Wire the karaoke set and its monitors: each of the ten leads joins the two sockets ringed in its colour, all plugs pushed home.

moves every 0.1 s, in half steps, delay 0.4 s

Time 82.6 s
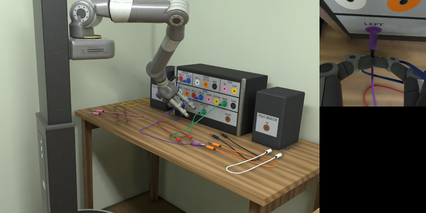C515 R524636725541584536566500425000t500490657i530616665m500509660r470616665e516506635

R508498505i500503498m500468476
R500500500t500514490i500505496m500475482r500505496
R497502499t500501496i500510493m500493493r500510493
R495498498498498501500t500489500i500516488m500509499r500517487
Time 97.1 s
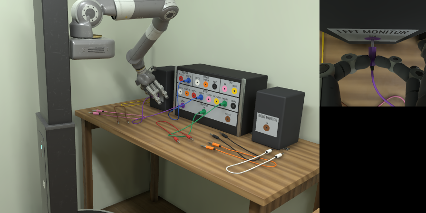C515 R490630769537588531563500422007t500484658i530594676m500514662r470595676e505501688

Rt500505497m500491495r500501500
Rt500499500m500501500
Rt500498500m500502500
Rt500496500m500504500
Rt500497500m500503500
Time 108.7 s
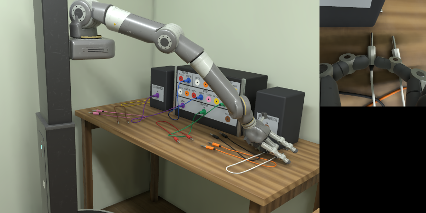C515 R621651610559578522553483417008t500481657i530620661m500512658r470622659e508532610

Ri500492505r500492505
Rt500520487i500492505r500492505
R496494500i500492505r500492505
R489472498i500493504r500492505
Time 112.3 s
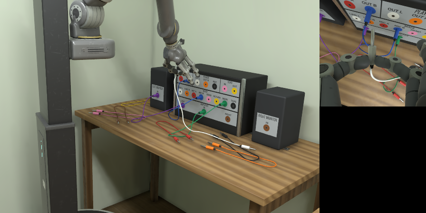C515 R523582700524584548581509443007t500483657i530592677m500513661r470593677e485449606

R485576529513522501500t500511494m500483489e555628503
R499588530513520501500t500512492m500479486e550616526
R513590536511516500500t500514491m500476484e545598541
R524578542506510500500t500516490m500474481e536588544
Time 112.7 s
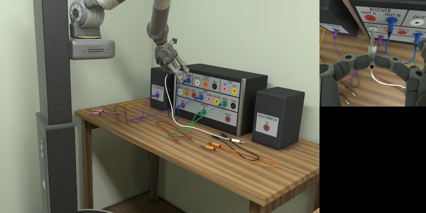C515 R514584714528580553573517434007t500483657i530594677m500513661r470594676e495469599

R525566538503506501500t500518488m500471478e525574538
R517558523m500470477e515560522
R508544510t500521487m500468476
R503520503m500467475
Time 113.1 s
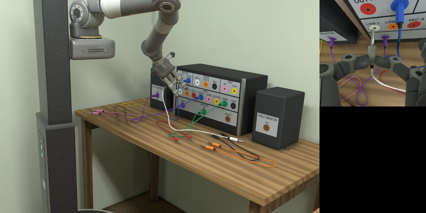C515 R514602721536575556563525426007t500483657i530594677m500513661r470594676e506494603

Rt500520488m500468476
Rt500517490i500497501m500471480r500497502
R499500498t500514492i500494502m500476484r500493503
Rt500510494m500481488r500495502
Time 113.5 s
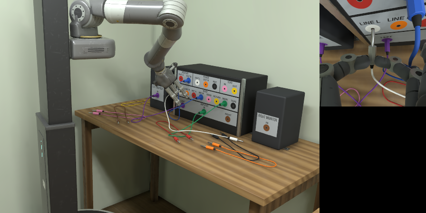C515 R518615728537575556561526425007t500483657i530594677m500513661r470594676e510508609

Ri500499500r500499500
R501498497i500503499r500503499
hold
Rt500511494i500503499r500503499
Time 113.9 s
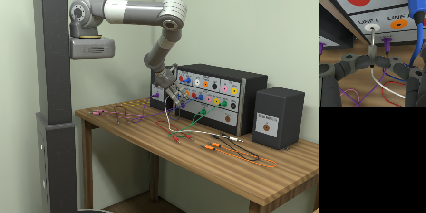C515 R518616727537575555561526425007t500484658i530590678m500513662r470590678e510509609

hold
hold
R499502503494498507500
R499506503489494515500
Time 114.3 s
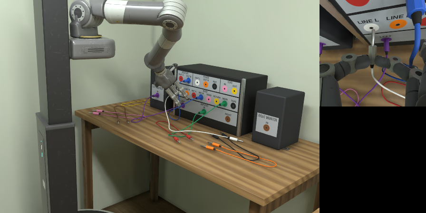C515 R518616727537575555561526425007t500484658i530592677m500513662r470592677e510508609

R502508506487490522500t500512493i500502499m500479487r500501499
R502506506486488525500
R501502504486490520500t500514492m500476485
R502500506490492514500t500516490m500474482r500501500
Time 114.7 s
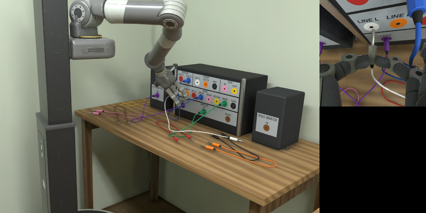C515 R518616727533578554561526425007t500484659i530593677m500513662r470593677e511502614

R501498504495496508500t500518488m500471479
Rt500520486m500468476
Ri500499500m500469477r500499500
Rt500517489i500496502m500473481r500496502
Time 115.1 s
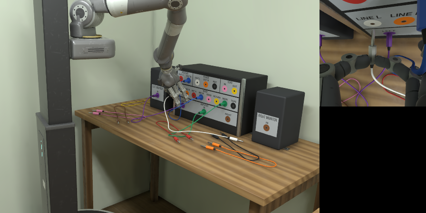C515 R518618728518586548562528427006t500483659i530594676m500513662r470594676e512487626

Rt500514492i500494503m500478486r500494502
Rt500512493i500497501m500481489r500497501
Ri500501500r500501500
R499500503i500503499m500481488r500503499
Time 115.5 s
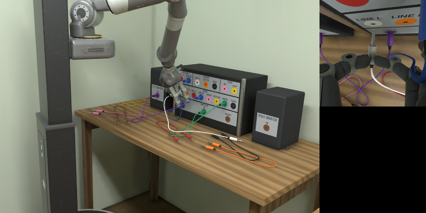C515 R518617728514587547562529427006t500483659i530594676m500513662r470594676e511482632

R499500503
Ri500502499r500502499
hold
hold
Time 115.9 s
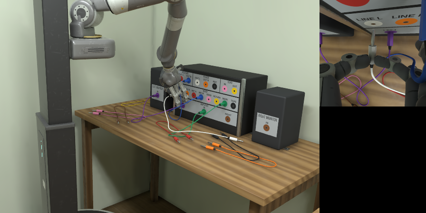C515 R518618728514587547562529427006t500483659i530591678m500513662r470592678e511482632

R503506501497498503500
R508510504497496503500
R512506508499498503500t500513492m500479487
R510502509m500480487
R508498505m500479487
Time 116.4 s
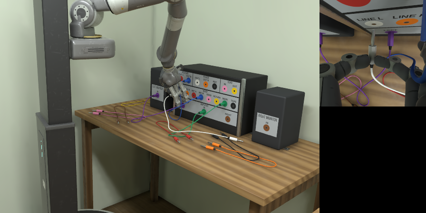C515 R518618729514587547562529427006t500483659i530594677m500513662r470593677e511482632

R503498503498498501500t500515490m500476484
R503496503t500517489m500473481r500501500
R503496503t500519488m500471479
R503496503t500521486m500468476
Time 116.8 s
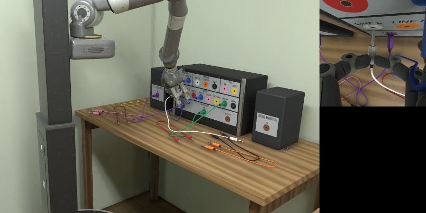C515 R519619730512588546562529427006t500483659i530594677m500513662r470594677e511480637

R503496503t500522484m500465473
R503496501
R503496501
R501496502t500523484
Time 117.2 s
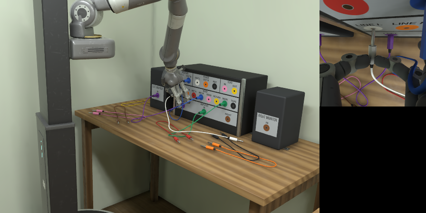C515 R519618730511588546562529428006t500483659i530594677m500513662r470595676e511479638

R501496502
hold
hold
R502492499
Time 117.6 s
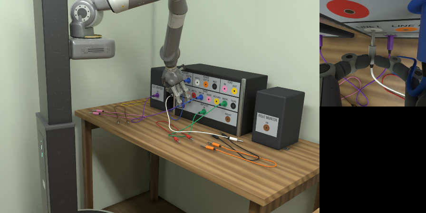C515 R520618730512588546562530428006t500483659i530594676m500513662r470595677e511478638

R506486498
R506484500
R504486500499500498500
R500494500505502492500t500518488m500473480r500499500
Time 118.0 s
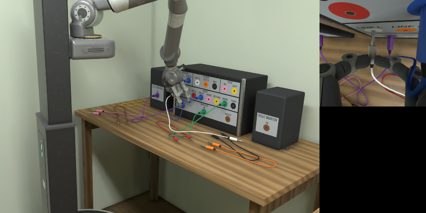C515 R520617730511588546562530428006t500484660i530594676m500513663r470595677e510477639

R502498499510506488500r500500499
R510498503511506489500t500517489i500501499m500474481r500501499
hold
Rt500518488m500473480
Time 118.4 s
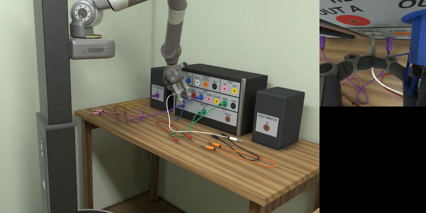C515 R521614730512588546563529428000t500489656i530594676m500505657r470595677e509474640

Rm500473479
hold
Ri500499501m500472479
hold
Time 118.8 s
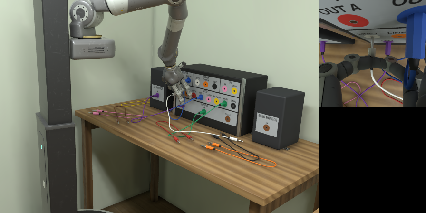C515 R522614731519584550563529428000t500489656i530595676m500505658r470595676e511485627

hold
R491496493t500514491i500504498m500478484r500504498
R481492484t500502497i500516491m500495495r500514493
R474488478t500490502i500522487m500512501r500524485
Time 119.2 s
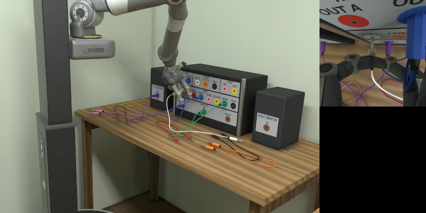C515 R522614731519584551562529428000t500489656i530595676m500505658r470595676e511485627

R474486476t500487503i500518489m500516502r500518489
R474488478t500489503i500514490r500514490
R477490479t500494500i500510492r500509493
R484494487
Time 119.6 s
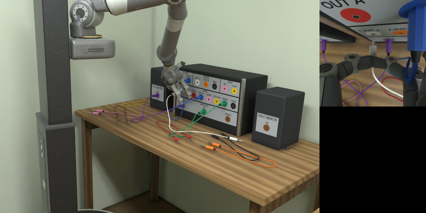C515 R520613729519584551562530428000t500489657i530600674m500506658r470600673e511484625

hold
hold
hold
R503502503504502492500t500499500m500501500
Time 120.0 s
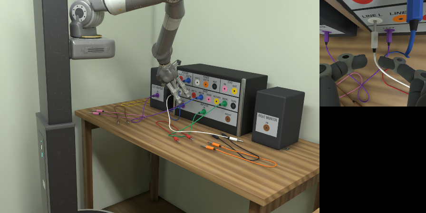C515 R514610724519584551562529428020t500477659i530621660m500521660r470621660e509483619

R507504506508504482500t500498500m500502500
R510504509510506475500
R511502513513508472500
R512504515514508469500
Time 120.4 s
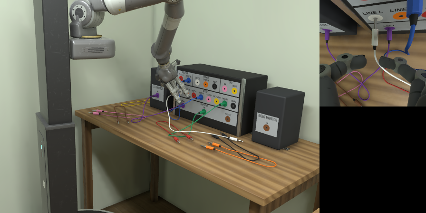C515 R514610723519584551562529428021t500477657i530624657m500521660r470624657e509483619

R511506513514508469500
R509506514514508469500
R509506514515506471500e479610478
R509504512512506476500
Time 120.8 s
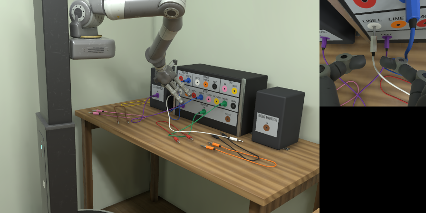C515 R517611726537574556564523427025t500475657i530624657m500523660r470624657e509506608

R507502508508504482500
R503502503505502490500
hold
hold
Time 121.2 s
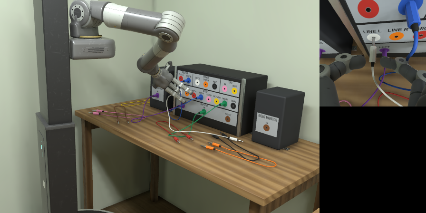C515 R519612729553560560565517426025t500475657i530624657m500523660r470624657e507523604

R500500500
R501502502
R501510502498500501500
R503520501497500503500
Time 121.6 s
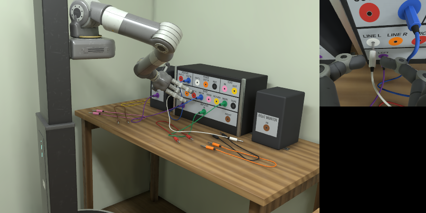C515 R520612730559553561565514425025t500475657i530624657m500523660r470624657e505531603

R503524501
R500520500
R499510498
hold
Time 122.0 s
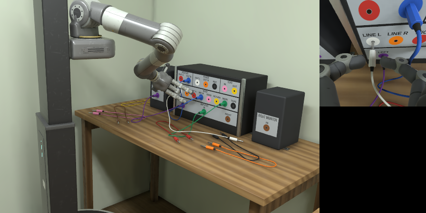C515 R521614730559554560565514425025t500475657i530624657m500523660r470624657e505532604

R500500500
hold
Rt500505501m500496500
Rm500495500
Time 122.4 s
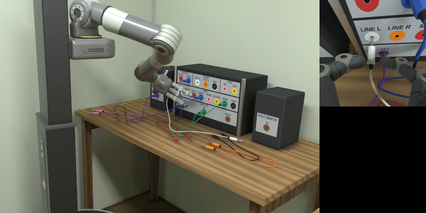C515 R521617730558554560564514425025t500475657i530624657m500523660r470624657e505533605

Rt500505500m500495500
Rt500504500m500495500
Rt500503500m500495500
Rt500503500m500495500
Rt500504500m500495500
Rt500504500m500500499
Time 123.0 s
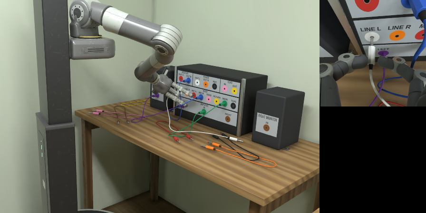C515 R521617730558554560564514425014t500480658i530624657m500518660r470624657e505533605

Rt500504499m500501499
Rt500503498i500499500m500493497
Rt500509493i500494505m500480489r500495505
Rt500516488i500493506m500470480r500493506
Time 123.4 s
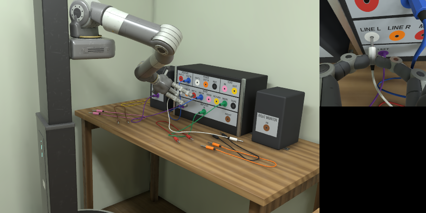C515 R521617730558554560564514425007t500483658i530624657m500514661r470624657e505533605

Rt500520486i500492506m500468477r500493506
Ri500492506m500468477r500492506
Rt500521485i500492506m500467476r500492506
Rt500517489i500492505m500475483r500492506
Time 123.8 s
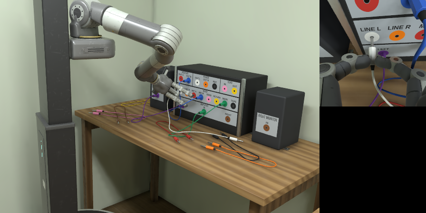C515 R521617730558554560564514425007t500484659i530621660m500514660r470622659e505533605

Ri500492505r500492505
Ri500492505r500493504
Rt500517489i500492505m500474482
Ri500491504r500494503
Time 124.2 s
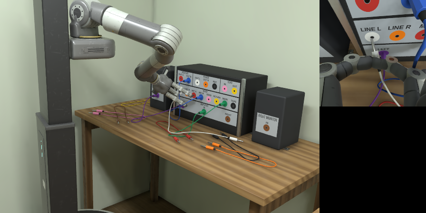C515 R521617730558554560565514425000t500489655i530610668m500506656r470611668e505533605

Rt500518488i500494503m500474481r500494503
Ri500495502r500494503
Rt500517489i500498501m500475482r500497501
Rt500508494i500508496m500486491r500507496
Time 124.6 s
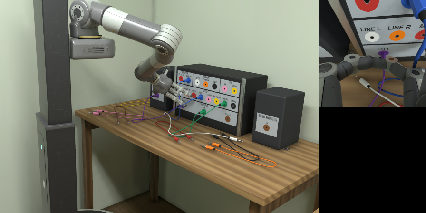C515 R521617730558554560565514425000t500489656i530601673m500505657r470604672e505533605

Rt500493500i500517491m500507500r500518489
Rt500484503i500526483m500519503r500523485
Ri500521485r500517487
Rt500490501i500512490r500510492
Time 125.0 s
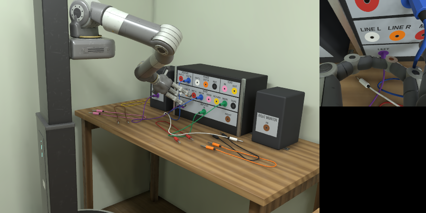C515 R521617730558554560564514425000t500489656i530596676m500505657r470598675e505533605

hold
hold
Rt500501500m500500501
Rt500501500m500499500
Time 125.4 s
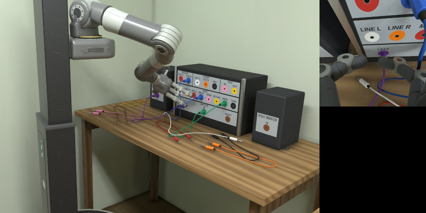C515 R521617730558554560564514425024t500475659i530623658m500523660r470622659e505533605

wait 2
R482500485494498502500t500496500m500504500
R461500470486496503500
R447500456480494503500
R442504449476492505500
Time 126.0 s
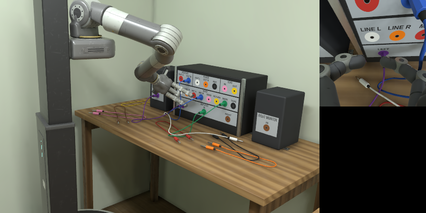C515 R521617730558554560564514425025t500475657i530624657m500523660r470625657e505533605

R456512444472490506500
R474520441470490505500
R493526443469490503500r500500499
R507528444467490502500
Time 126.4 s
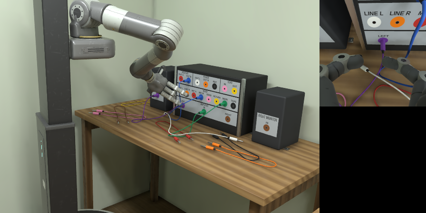C515 R512617722555562556567507426033t500471658i530624657m500527660r470625657e506528603

R511530445467490502500r500502498
R512530446468490501500r500503496
R510528453472492500500e509468531
R506520466478496500500r500507493
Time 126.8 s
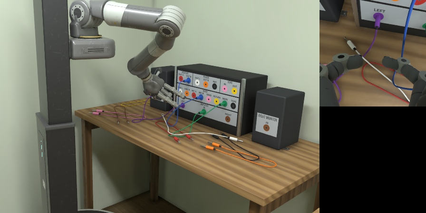C515 R507623708549576543574490433034t500471657i530624657m500527660r470621660e509512607

R503510480487498499500r500505494
R502504493496500500500r500506493
Rr500506492
Rr500507491
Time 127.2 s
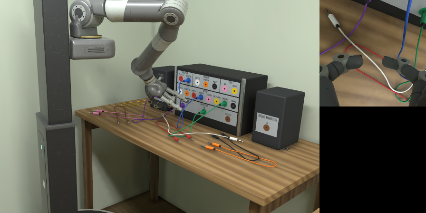C515 R509629697547583529578477441034t500470657i530624657m500527660r470620661e511504613

Rr500507490
Rr500509489
Rr500510487
Rr500510487
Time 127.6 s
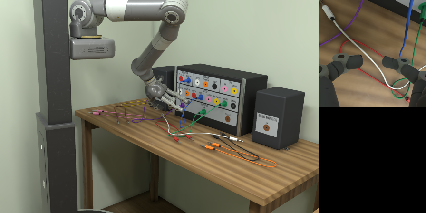C515 R510630696547584528578476442034t500470657i530624657m500527660r470621660e512504614

Rr500509487
Rr500508488
Rr500507489
Rr500506490
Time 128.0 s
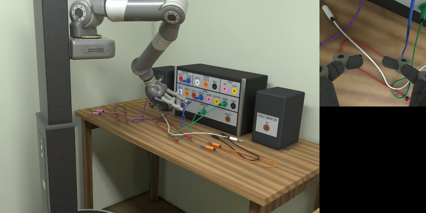C515 R510630696547584528578476442034t500470657i530625657m500527660r470628654e512503614

Rr500505491
Rr500505492
R499502503r500504492
R497518514495504498500r500504493
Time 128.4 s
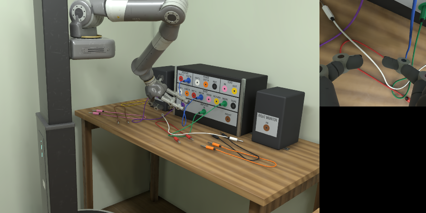C515 R510630696547584528578476442034t500470657i530625657m500527660r470632650e512504614

R495532526492508495500r500504493
R494542534489510493500r500499500
R495544532489510493500r500494506
R498540522492506495500r500494506e504556545
R502534512r500497502
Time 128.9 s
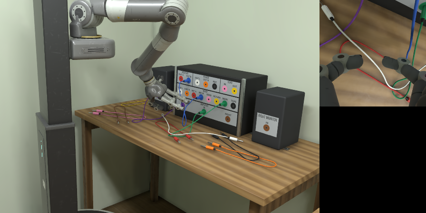C515 R509632698548584525576474441034t500470657i530625657m500527660r470632649e513509620

R506530504499502498500
R505528502
R505524502500500500500r500503497
R504520500r500503497
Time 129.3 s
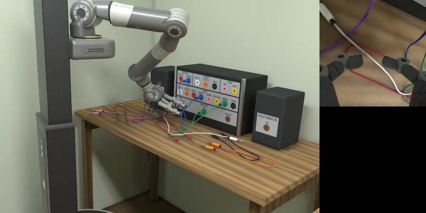C515 R509641704553583517572467439034t500470657i530625657m500527660r470624658e515519630

R504512499r500503497
Rr500506495
hold
Rt500499501r500505496
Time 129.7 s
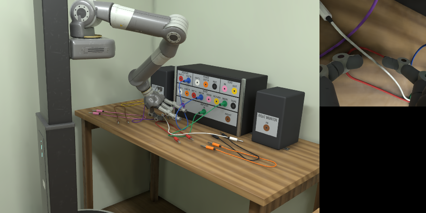C515 R510647705554583516571466438034t500470657i530625657m500527660r470619662e515524632

Rr500503497
hold
Rt500505501m500495500
Rt500505500
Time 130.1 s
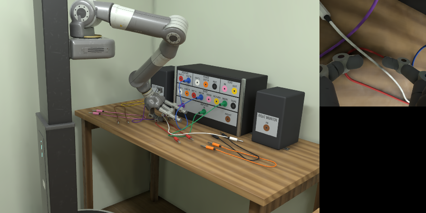C515 R510648705553583516571466438033t500471657i530625657m500527660r470623659e515525632

Rt500505500m500495500
Rt500504500m500495500
Rm500495500
Rt500503500m500495500
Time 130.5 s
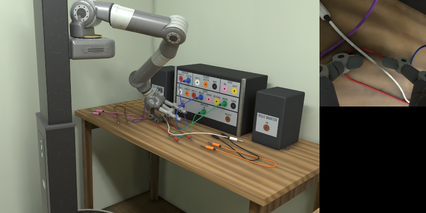C515 R510648705553583516571466438030t500472658i530625657m500525660r470624657e514525632

R500500500t500504500m500495500
Rt500504500m500495500
Rt500505500m500495500
Rt500505499m500495500
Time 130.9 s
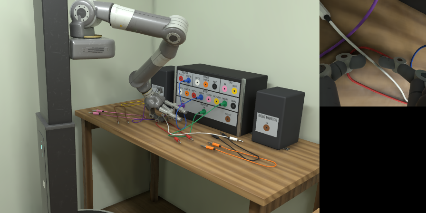C515 R510648705553583516571466438021t500476658i530625657m500520660r470625657e514525632

Rt500505499m500495500
Rt500505499m500494499
Rt500505499m500494499
Rt500505499m500494499
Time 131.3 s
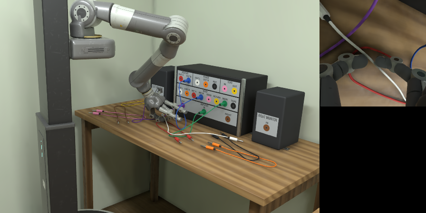C515 R510648705554583516571466438012t500479659i530625657m500514660r470625657e515525632

Rt500505499m500494499
Rt500501499m500498499
Rt500509494i500496504m500485490r500496504
Rt500517489i500493506m500474481r500493506
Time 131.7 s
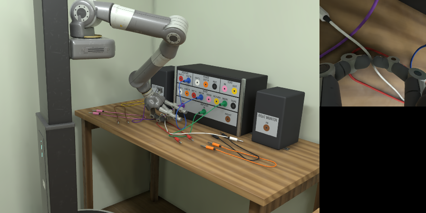C515 R510648704554583516571466438003t500484659i530625657m500509661r470625657e514525633

Rt500521486i500493506m500469475r500493506
Ri500492506m500472477r500492506
Ri500492506r500492506
Ri500492506r500492506
